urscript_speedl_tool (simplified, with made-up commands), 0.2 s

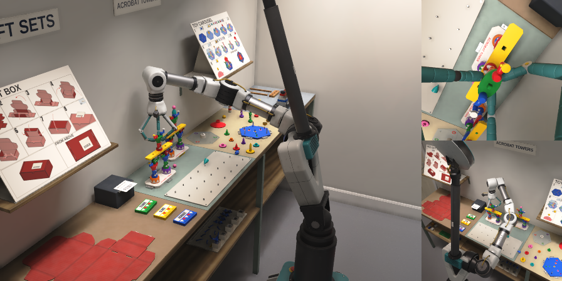R -221 844 1865, 1 100 0, -90 1 43, 25, tips 0 -20 166, 16 9 166, -16 9 167. Camera 1002, 0 40 91, 100 0 0

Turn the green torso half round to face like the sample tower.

speedl(in_tool([0.000, 0.002, 0.024, 0.00, 0.00, 0.00]), a=5)
rq_move(241)
set_thumb([0.000, 0.000, 0.000])
set_index([0.000, 0.000, 0.000])
set_middle([0.000, 0.000, 0.000])
